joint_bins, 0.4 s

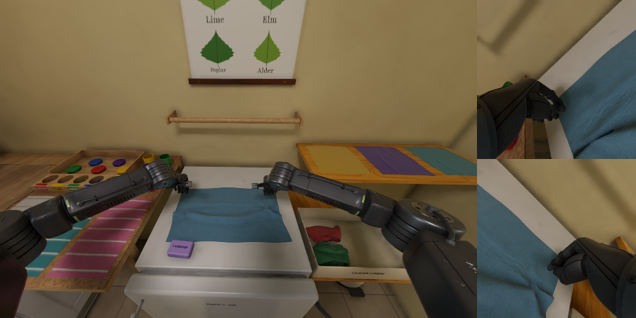R joints 73 36 -81 97 44 -73 65, 595 -116 179, -1 0 -100, 100 0 -1, 0, tips 12 46 98, 19 42 106, 3 42 104, -11 42 103, -24 44 92. L joints 75 50 -83 97 50 -63 55, 604 221 181, 0 0 -100, -100 0 0, 0, tips 12 -48 101, 20 -41 104, 3 -37 101, -11 -43 103, -23 -44 92. Torso joints 714. Base. Head 0 34. Camera 143 0 662, 82 0 -57, 0 -100 0

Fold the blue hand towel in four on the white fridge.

127 129 128 130 126 129 129 33 126 121 128 129 134 129 128 133 129 128 134 128 128 134 128 127 129 128 131 126 127 131 26 128 135 129 128 122 128 128 124 128 128 125 128 128 125 128 128 128 128 128 128 128
